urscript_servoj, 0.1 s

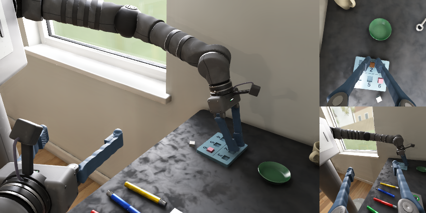R joints -1 41 19 115 -87 104 -94, 387 -249 259, 9 99 -13, 100 -9 3, 124. L joints 77 14 -90 55 -118 67 -14, 734 42 41, 31 -25 -92, -62 -78 0, 15. Camera 554 -656 553, -5 87 -49, 100 6 0
servoj([-0.0220, 0.7117, 0.3382, 2.0030, -1.5262, 1.8233, -1.6446]) # right
rq_move(0) # right
servoj([1.3423, 0.2409, -1.5792, 0.9578, -2.0612, 1.1616, -0.2455]) # left
rq_move(225) # left

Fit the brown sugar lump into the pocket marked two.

servoj([1.3323, 0.2365, -1.5802, 0.9522, -2.0644, 1.1515, -0.2414]) # left
rq_move(233) # left
